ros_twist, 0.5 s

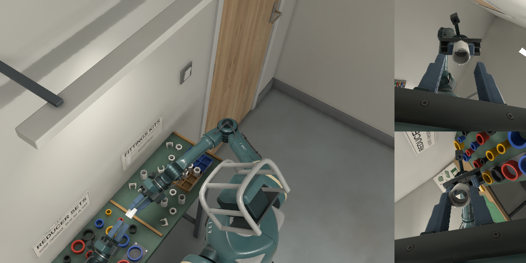R 440 78 228, 26 86 -43, -39 -32 -87, 29. L 443 150 199, -1 -94 34, 19 33 92, 45. Base. Camera -111 683 1764, 29 -55 -78, -83 -55 8

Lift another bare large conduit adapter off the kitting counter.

right_twist: {linear: {x: -0.002, y: 0.076, z: -0.034}, angular: {x: 0.01, y: 0.00, z: -0.02}}
right_gripper: {position: 0.024}
left_twist: {linear: {x: 0.000, y: 0.000, z: 0.000}, angular: {x: 0.00, y: 0.00, z: 0.00}}
left_gripper: {position: 0.025}
cmd_vel: {linear: {x: 0.000, y: 0.000}, angular: {z: 0.000}}
